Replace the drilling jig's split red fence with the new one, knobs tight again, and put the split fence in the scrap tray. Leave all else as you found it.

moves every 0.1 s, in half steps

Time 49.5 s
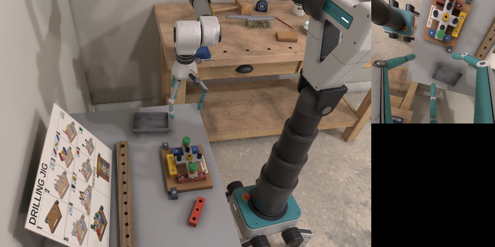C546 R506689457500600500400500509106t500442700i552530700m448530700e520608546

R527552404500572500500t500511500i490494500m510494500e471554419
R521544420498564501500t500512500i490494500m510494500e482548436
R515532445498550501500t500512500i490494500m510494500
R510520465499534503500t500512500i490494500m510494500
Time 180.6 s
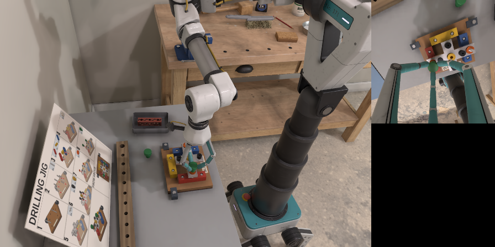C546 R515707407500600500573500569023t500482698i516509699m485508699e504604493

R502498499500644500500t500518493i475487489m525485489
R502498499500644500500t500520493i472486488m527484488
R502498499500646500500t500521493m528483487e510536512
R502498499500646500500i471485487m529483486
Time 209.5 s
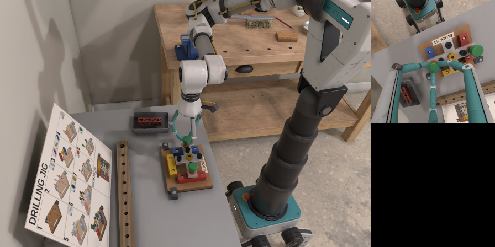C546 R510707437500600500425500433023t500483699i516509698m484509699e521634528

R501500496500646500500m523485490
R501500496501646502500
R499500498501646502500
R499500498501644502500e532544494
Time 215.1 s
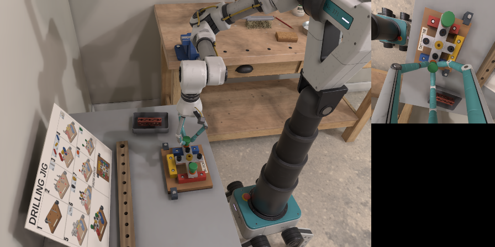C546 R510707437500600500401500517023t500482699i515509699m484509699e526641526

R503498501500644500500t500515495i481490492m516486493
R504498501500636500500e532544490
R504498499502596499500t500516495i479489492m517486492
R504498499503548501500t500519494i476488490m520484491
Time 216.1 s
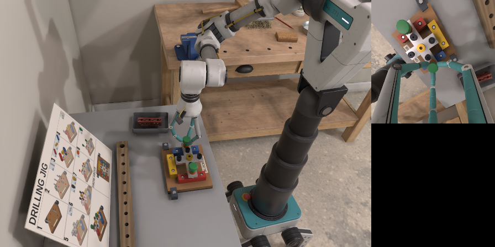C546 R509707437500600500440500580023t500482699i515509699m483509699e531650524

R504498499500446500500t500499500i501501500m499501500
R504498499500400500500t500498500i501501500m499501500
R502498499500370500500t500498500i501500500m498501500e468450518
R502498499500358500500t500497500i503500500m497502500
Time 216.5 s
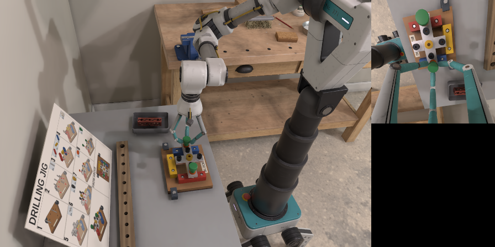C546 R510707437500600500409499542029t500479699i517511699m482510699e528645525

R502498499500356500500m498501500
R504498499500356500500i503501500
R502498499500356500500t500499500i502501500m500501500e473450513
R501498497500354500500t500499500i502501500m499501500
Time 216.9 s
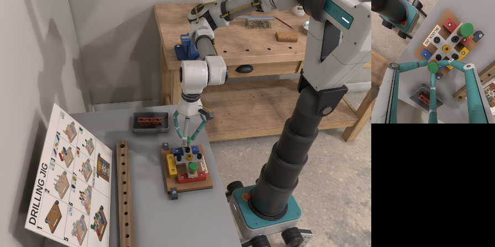C546 R510707437499600500410499455034t500477699i520512699m479511699e523636527

R501498497500354500500t500499500
R502496499500354500500t500499500
R502496499500356500500
R502498499500356500500
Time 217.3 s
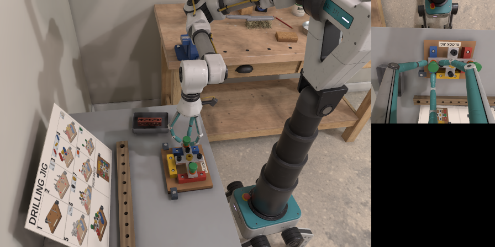C546 R510707437499600499469499405036t500476699i521513699m479512699e519629528

R503498497502356499500e477456501
R504498499502354499500
R501496497500354500500
R502498499500354500500
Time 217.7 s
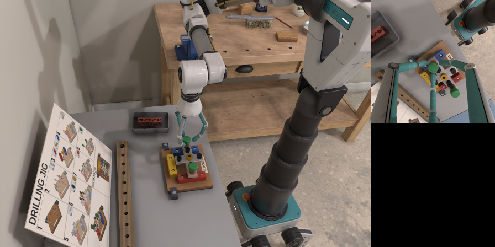C546 R510707437500600500564500423037t500475699i521513699m479512699e515621527

R502498499500356500500
R503498497500356500500e484458495
R503498497500356500500
R501498497500354500500
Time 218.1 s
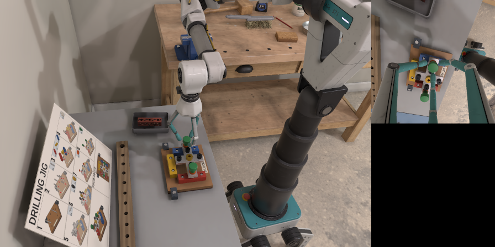C546 R510707437500600500600500502037t500475699i521513699m479512699e512614526

R502498499500354500500
R502498499500356500500t500502500i498498500m502499500
R502498499500370500500t500504500i496497500m504498500
R502496499500386500500
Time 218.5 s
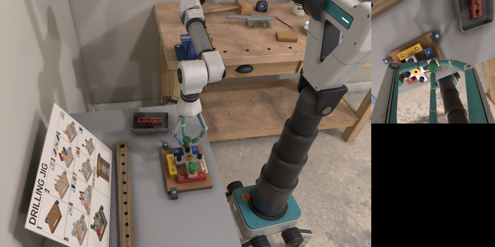C546 R510707437501600500563499578032t500477699i520511699m480511699e509608524

R504498499500416500500t500504500i496498500m503498500
R504498499500452500500t500504500i497498500m503498500
R504498499500520500500t500503499i495497498m505498498e501500504
R504498499500586500500t500510496i486492494m514493495
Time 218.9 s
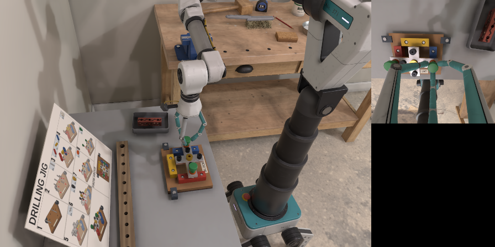C546 R510707437501600500535499594026t500480699i517509700m483510699e509606523

R504498499500628500500t500517494i477487490m522488491
R502498499500642500500t500518494i475487490m522486491
R502498499501644502500t500518494i474487490m522485491
R502498499501644502500t500519493i473487489m523485490
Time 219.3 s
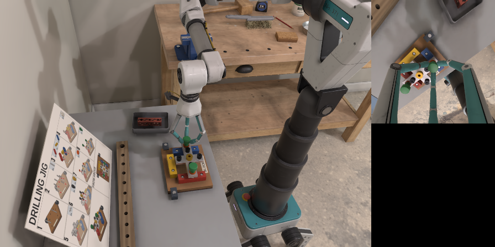C546 R510707437501600500592499538023t500482698i516508699m485509698e511612525

R502498499500644500500e514530512
R502498499500646500500t500520493i472486488m524485489
R502498499500646500500m525484489
R502496499500646500500i471485487m526483488
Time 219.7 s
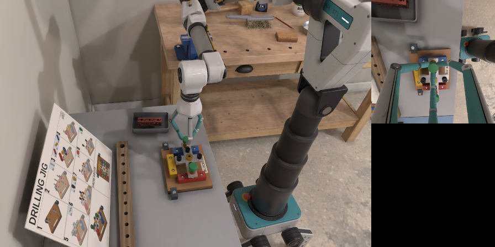C546 R510708437500600499588499452023t500482698i516508699m484509698e514618527

R502498499500646500500t500520493m527483488
R501498497502644499500t500521492i470484486
R502498499502644499500i469484486m528482487e518534505
R501498497500646500500t500522492i468483485
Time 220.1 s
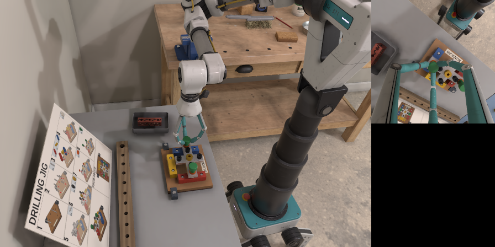C546 R510708437501600500517499401023t500483698i516508699m485509698e517626528

R502498499501646502500m529481486
R502496499501646502500t500523492i467483485
R502498499500644500500i466483484m530481485e521538500
R501498497500644500500
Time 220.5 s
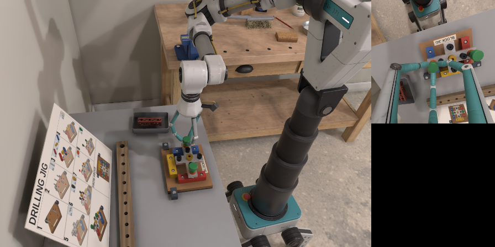C546 R510708437500600500433499425023t500482698i516508699m485509698e521633528

R502496499500646500500
R502498499500646500500
R502498499500646500500e530542495
R502498499500644500500
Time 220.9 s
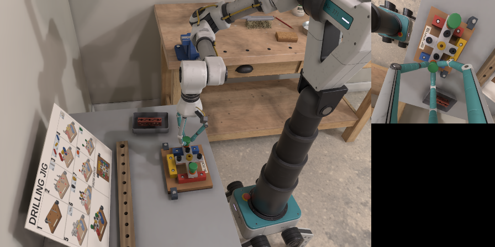C546 R510708437500600500400500506022t500482698i516508699m485509698e526641527

R502498499502644499500
R502498499502636499500t500518494i474487489m523485490
R502498499500594500500t500506498i491495497m508495497
R502498499501536502500t500499500i501500500m500501500
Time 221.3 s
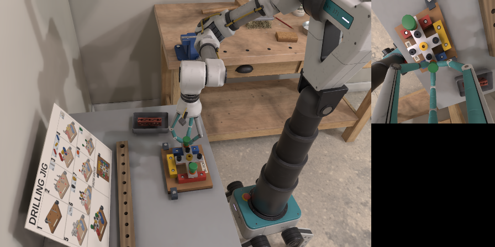C546 R510708437500600500434500576023t500482698i516508699m484509698e532649524

R504496499501462502500t500499500i501501500m499501500e484480509
R503498497500404500500t500499500i501502500m498501500
R501498497500370500500t500498500i501501500m498501500
R502498499500358500500
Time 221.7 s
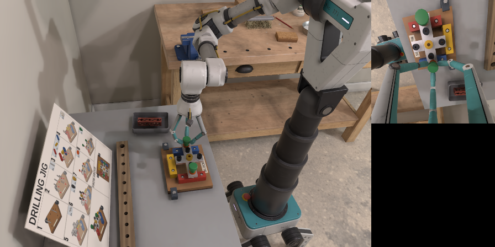C546 R510708437500600500409500542029t500479698i518510699m482510698e528644526

R504498499500356500500i501500500e469448516
R504498499500354500500i502501500m499501500
R502498499500354500500t500499500i503502500m498501500
R502498499500356500500t500498501m498501501
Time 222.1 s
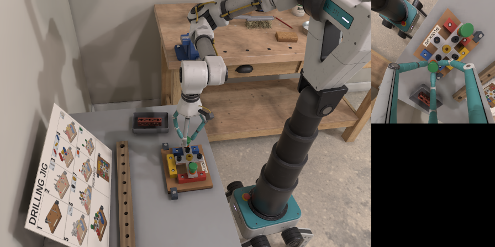C546 R510708437499600500411499455032t500478698i520511699m480511699e523636527

R502496499500356500500t500498501m498501501
R502496499500356500500t500498501e475452506
R502498499502354499500
R501498497500354500500
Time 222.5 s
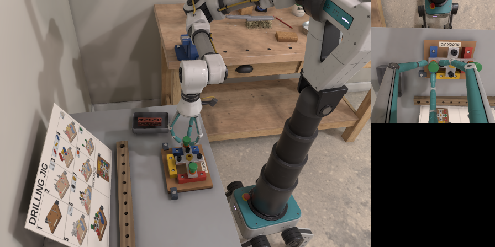C546 R510708437500600500479499402036t500475699i521512699m479512699e518628528

R503498497500354500500
R504498499500356500500
R504498499500356500500
R501498497500356500500e482456495
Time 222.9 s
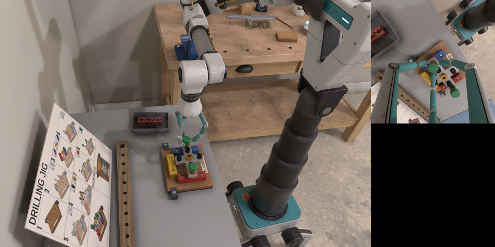C546 R510708437500600499555499416036t500475699i521512699m479512699e515622527

R501496497500354500500
R501496497500354500500
R504498499500354500500
R502498499501356502500
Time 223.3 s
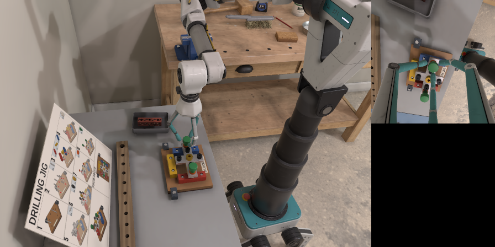C546 R510708437501600500600499502036t500475699i521512699m479512699e512614526

R502498499500356500500
R504498499500358500500t500502500i498499500m502499500
R502498499500368500500t500505500i496498500m504498500e487460493
R502498499500386500500m504498500
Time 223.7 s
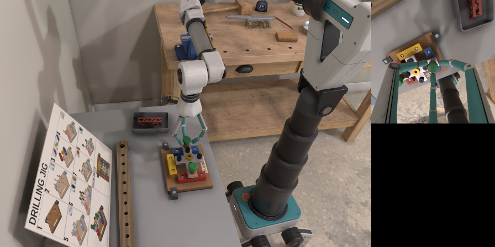C546 R510708437501600500563499578032t500478699i520511699m480511699e509608524

R501496497500416500500t500505500i497498500m504498500
R503498497500444500500t500504500i497498500m504498500
R504498499500470500500t500508497i490494497m511494496
Rt500515495i482489493m520489492
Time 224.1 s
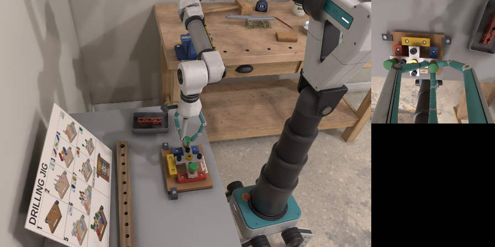C546 R510708437500600500526500596025t500481699i516509699m483509700e508605523

Rt500516494i480489492m522488491
Rt500515495i482490493m520490492
hold
R502498499500508500500t500517494i478488491m523488490
R502498499500550500500t500520493i475487489m526485489
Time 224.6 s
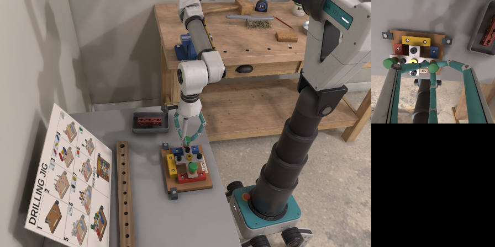C546 R510708437501600500526500597023t500482699i516508699m484509699e508605523

R502498499500598500500t500517494i477488491m523487490
R502496499501630502500t500515495i479491492m520487492
R502498499501642502500
R502498499500644500500
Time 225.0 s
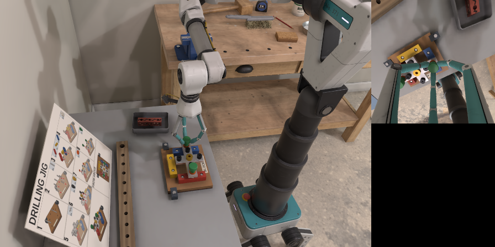C546 R510708437500600500581500558023t500483698i516508699m484510699e510610525

R504498499500646500500e515534514
R504498499500646500500
R504498499500644500500
R504498499500644500500
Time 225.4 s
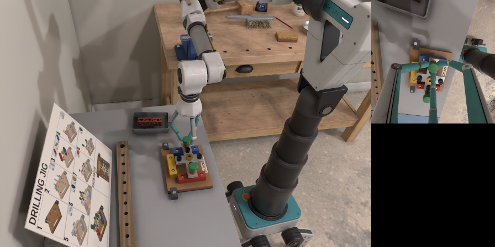C546 R510708437501600500596499472023t500482698i516508699m484510699e513617527

R504496499500644500500e518536509
R503498497500646500500
R503498497500646500500
R501498497500646500500e518534505
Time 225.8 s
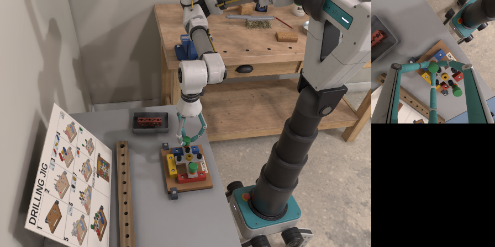C546 R510708437500600499538499408023t500482698i516508699m484510699e516624528

R501498497500646500500i478491492m520486491
R501498497500644500500
R501498497500644500500
R501498497500646500500t500518494i475490490m523485490
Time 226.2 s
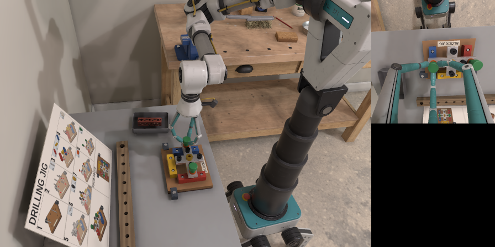C546 R510708437500600499462499407023t500482698i516508699m484509699e520631528

R501498497502646499500t500515495i478492492m520487492e523540499
R502498499502646499500t500517494i477491491m522486490
R502498499500644500500t500515495i479491492m521487491
R502498499501644502500e529542497
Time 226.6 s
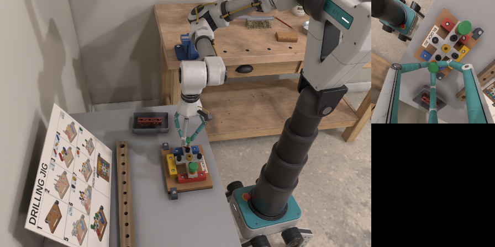C546 R510708437500600500401500483023t500482698i516509699m484509699e524639527

R502498499501646502500i478491492
R502498499500646500500
R502498499500638500500t500511496i483493494m516489494
R502498499500594500500t500504499i494498498m505496498e521528494
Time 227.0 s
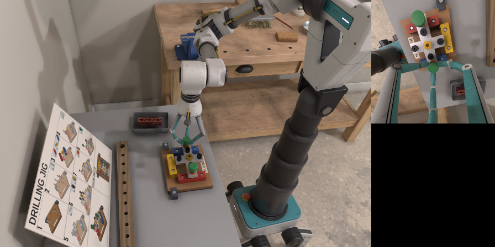C546 R510708437500600500425500566023t500482698i516509699m484509699e530648525

R502498499502536499500t500499500i501500500m499500500
R502498499501460502500t500499500i501501500m499501500
R502498499501402502500t500499500i501501500m499501500
R502498499500370500500t500498500i502501500m499501500
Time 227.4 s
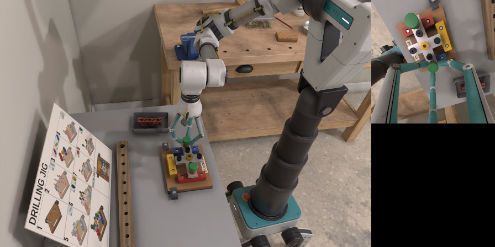C546 R510708437499600500420499560028t500480699i518510699m482510699e529646525

R502498499500358500500t500497500i502501500m498502500e467448516
R502498499500356500500i502501500
R504496499500356500500m498501500
R504498499500356500500t500499500i502501500
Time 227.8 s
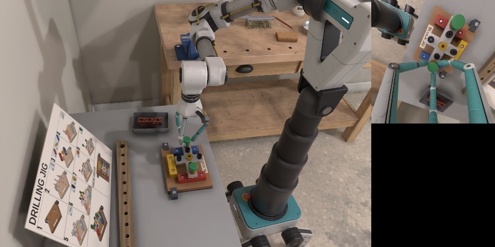C546 R510708437499600500403499476033t500477699i520511699m480512699e524638527

R503498497500354500500e473452508
R501498497500354500500t500499500m499501500
R502496499500354500500
R502498499502356499500
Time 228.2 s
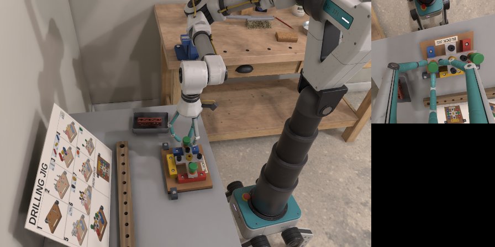C546 R510708437500600499458499409036t500476699i521512699m479513699e519630528

R502498499502356499500i500501500
R503498497500356500500e479456500
R504498499500354500500
R502496499500354500500
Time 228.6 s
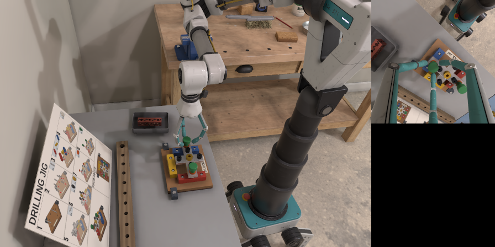C546 R510708437500600499545500411036t500476699i521513699m479513699e515623527

R502498499500354500500
R501498497500356500500
R504498499500356500500
R503496497500354500500e483456493
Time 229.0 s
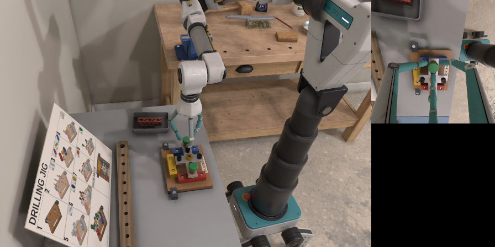C546 R510708437500600500598499479036t500476699i521513699m479513699e513616526

R504498499500354500500
R501498497500354500500
R502498499500356500500t500501500i499499500m502499500
R502496499500356500500t500503500i497498500m504497500
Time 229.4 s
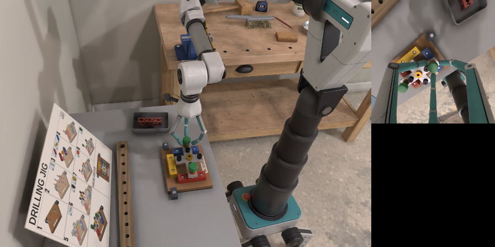C546 R510708437501600500577499564036t500476699i521512699m479513699e510609524

R504498499500364500500
R504498499500390500500t500503501i497498501m504498501
R504498499500430500500t500503501i497498501m504498501
R502498499500506500500t500504500i496498500m503498500e501498502
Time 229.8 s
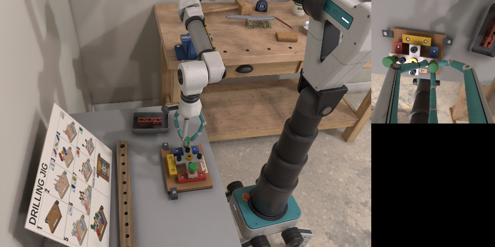C546 R510708437500600501518499598028t500480700i518510700m483510700e508605523

R502498499500576500500t500504498i494496498m507496497e506512513
R502498499500622500500t500511496i486492494m515492493
R502498499501638502500t500513495i482491492m518489492
R502498499501642502500t500514496i481492493m518489493
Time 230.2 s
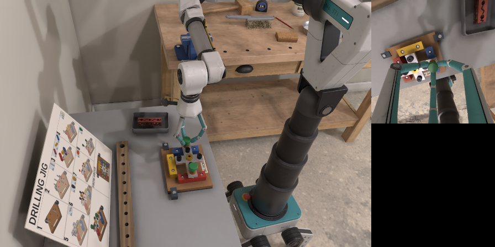C546 R510708437501600500569499572024t500481699i517508699m485509699e509608524

R502498499500642500500t500515495i480491492m519487492
R502498499500642500500t500516495i478490492m521486491
R502498499500642500500e514532512
R502498499500642500500
